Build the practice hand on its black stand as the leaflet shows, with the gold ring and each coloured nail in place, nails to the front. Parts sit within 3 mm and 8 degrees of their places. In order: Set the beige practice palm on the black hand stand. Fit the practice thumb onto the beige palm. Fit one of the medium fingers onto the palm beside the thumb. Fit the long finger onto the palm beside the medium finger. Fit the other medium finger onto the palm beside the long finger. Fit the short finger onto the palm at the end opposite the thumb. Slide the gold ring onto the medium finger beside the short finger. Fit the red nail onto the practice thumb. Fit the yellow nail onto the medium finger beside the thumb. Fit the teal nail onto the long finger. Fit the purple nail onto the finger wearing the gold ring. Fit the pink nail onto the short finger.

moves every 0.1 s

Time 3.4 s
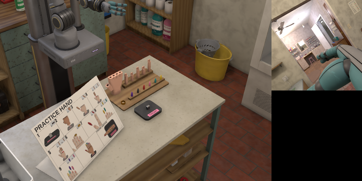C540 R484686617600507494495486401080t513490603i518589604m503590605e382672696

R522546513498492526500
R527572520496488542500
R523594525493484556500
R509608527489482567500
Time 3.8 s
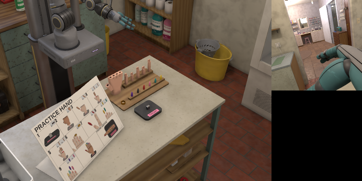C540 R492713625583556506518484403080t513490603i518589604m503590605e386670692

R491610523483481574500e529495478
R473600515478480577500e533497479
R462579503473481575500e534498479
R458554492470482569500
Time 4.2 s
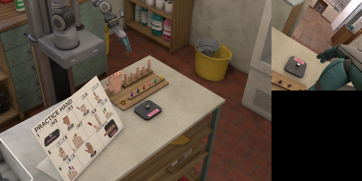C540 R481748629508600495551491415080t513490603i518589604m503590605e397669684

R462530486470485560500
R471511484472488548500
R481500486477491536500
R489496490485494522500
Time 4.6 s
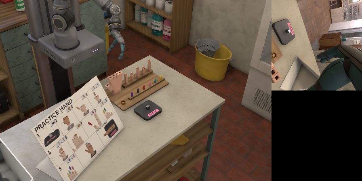C540 R470751623459583463566499425080t513490603i518589604m503590605e406669681

R495497495492497511500
hold
hold
hold
R500508499t500502501i500498501m500497500
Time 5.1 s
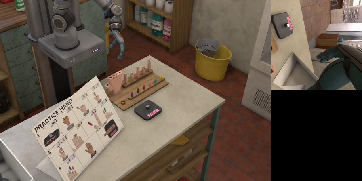C540 R469751623455579458567500426080t513490603i518589604m503590605e408670680

R500516498t500508501i500492501m500492500
R501525498t500511501i500489501m500488500
R501529498t500512500i500488500m500488500
R501531498501500500500t500512500i500489500m500488500
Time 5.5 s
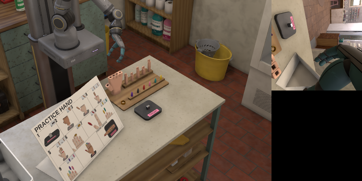C540 R469758622454579458567500426065t513500605i518577605m504578605e412671679

R501532498t500512500i500489500m500488500
R501529498t500505500i500498500m500499500
R501524498t501516498i500491499m500496499
R500515499t500504500i500496500m500496500
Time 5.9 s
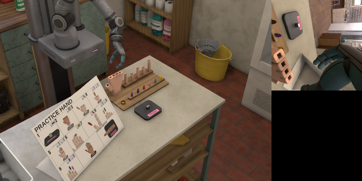C540 R470768622454579459567500426045t513512604i518569605m504571605e419673676

Ri500496500
Rt500502500i500497500m500499500
Rt499499500i500499500m500498500
hold
Ri500501500
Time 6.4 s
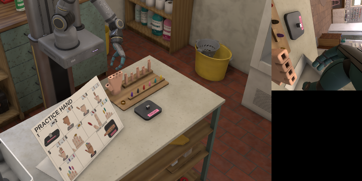C540 R470770622454579459567500426036t513515604i518564605m504565605e421674675

Ri500501500
Rt500499500
R500499498
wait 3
R500509500
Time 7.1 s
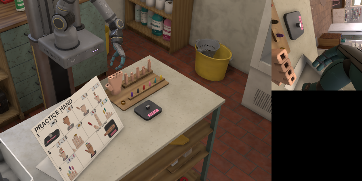C540 R470770622454579459567500426037t512514604i518564605m504564605e420674675

R500519501
R501528502500500501500
R501531502t500502500i500498500m500498500
R501533502t501504500i500497500m500499500
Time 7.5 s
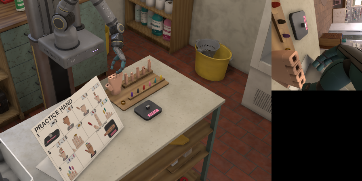C540 R470777622454579459567501426037t512514604i518564605m504564605e426677674

R500534501t500502500i500498500m500498500
R500530500t500504500i500497500e524516498
R500525500t500499500i501500500e519513499
R500515500t500499500i500501500
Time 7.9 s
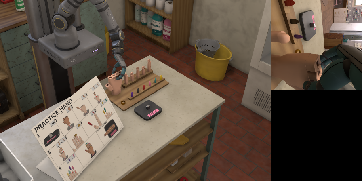C540 R470788623454578459567501426031t513518604i518561605m504562605e435682672

Rt500499500i500501500
hold
Rt500502500i500497500m500497500
Rt500505500i500495500m500495500
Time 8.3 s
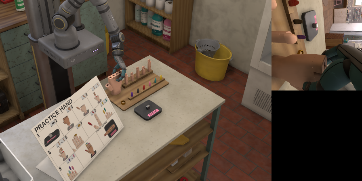C540 R470790623454579459567501426032t513517604i518561605m504562605e436683672

Ri500495500
Rt500504500i500495500m500495500
Rt500501500i500501500m500495500
Ri500499500m499500500
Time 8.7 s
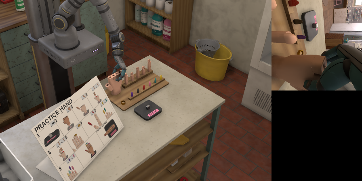C540 R470790623454579459567501426024t513520605i518558606m504556606e436683672

Rt501507498i500495498m500499499
Rt501514496i499490497m500497498
R500498499t501516496i499489497m500495498
R500490499
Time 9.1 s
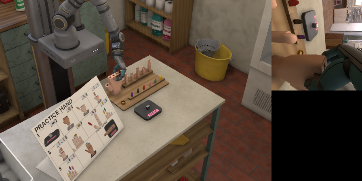C540 R470790623454579459567501426022t513522604i517557605m503557605e436683672

R500480498
R504470496m501495498
R510463491i500489497
R523463481
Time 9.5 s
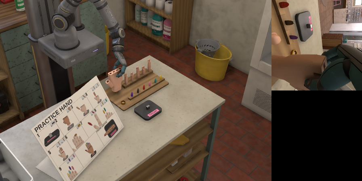C540 R472782622454579459567501426022t513522604i517557605m504556605e430679673

R534468470
R543476463
R548483459
R550489458
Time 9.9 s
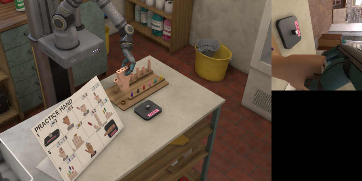C540 R485772611453579459567501426022t513522604i518556605m504556605e433681670

R551494456
R551498456
R550501457
R546507460499500499500
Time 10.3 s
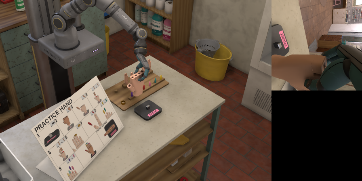C540 R500771598453579460567502425022t513522604i518556605m504556605e443693661

R541514465
R528520476
R515522487
R505515495
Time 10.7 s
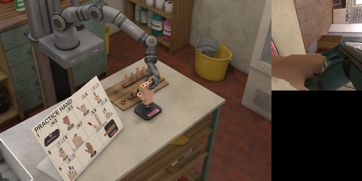C540 R513777587453579460566501425022t513522604i518556605m504556605e450708656

R501508498
hold
hold
hold
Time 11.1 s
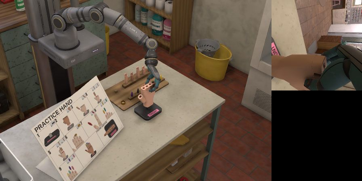C540 R514779586454579459567500425022t513522604i518556605m504556605e451710655

R500504501
R500510502500499501500
R500516502
R500518501
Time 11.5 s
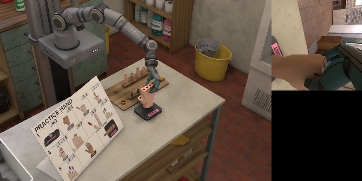C540 R514782587453578459567501426022t513522604i518556605m504556605e452712655

R499518500
R499517500
R499512499
hold
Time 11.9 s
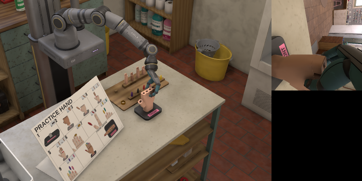C540 R514788587453578459567501426022t513522604i518556605m504556605e453715655

hold
hold
R499500500501501500500t501511497i500492498m500496499
Rt500504499i500497499m500499499
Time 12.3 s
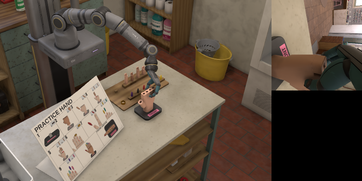C540 R514788587453578459567501426022t513522604i518556605m504556605e453715655

Rt500499500i500501500m500501500
R499500500500500500500t500499500i500501500m500501500
Rt500498500i500502500m500502500
Rt500498500i500502500m500503500
Rt500498500i500502500
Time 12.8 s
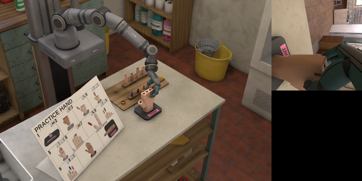C540 R514789587453578459567501426028t512519604i518560605m504560605e453716655

Rm500501500
R499498499t501500500i500499500m500499500
R499489500t500501500
R499478503i500499500
R499466512501500499500
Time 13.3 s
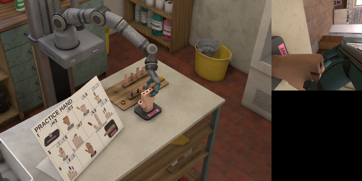C540 R514786587453578459567501425028t513519604i518559605m504559605e452714655

R498461524
R496467541502500497500
R495479554504500496500e486461520
R495491562505500495500
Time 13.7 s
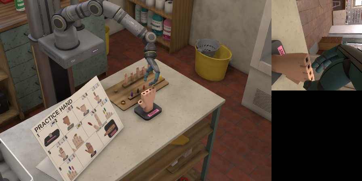C540 R513775596455580460567501426027t512519604i518559605m504559605e449701661

R495500565506500494500
R495505566506501494500
R494507566506501493500
R494507566506501493500
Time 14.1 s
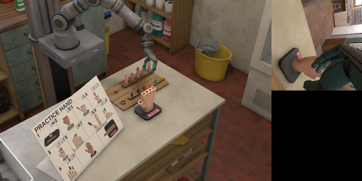C540 R512776621462586466567500426027t512519604i518559605m504559605e445692669

R494509565506500493500
R495512565506500494500
R495516563506500495500
R495522559505500496500
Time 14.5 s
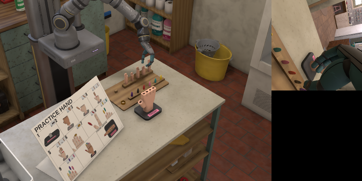C540 R510780644469591472567500426027t512519604i518559605m504559605e443688676

R495528552504500497500
R496531537
R498529520
R499519507501500499500
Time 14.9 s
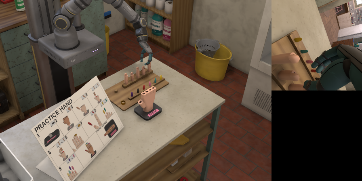C540 R509790659471592475567500426027t512519604i518559605m504559605e447691681

hold
R499503500
hold
hold
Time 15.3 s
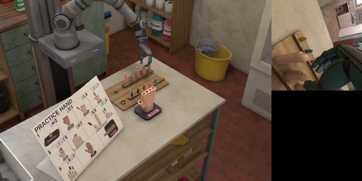C540 R509792659472593475567500426027t512519604i518559605m504559605e447692682

R500506499t500502500i500498500m500498500
R499513499t500503500m499500500
R499519500t500501500m500499500
R499521500t500502500i500498500
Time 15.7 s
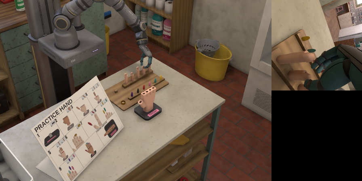C540 R509796659472593475567500426024t513521604i518558605m503558605e449694682

R500519500t501506499i499496499m500498500
R500516499t500501500i500499500m500501500
R499510499t500499500i500501500m500499500
R499505499
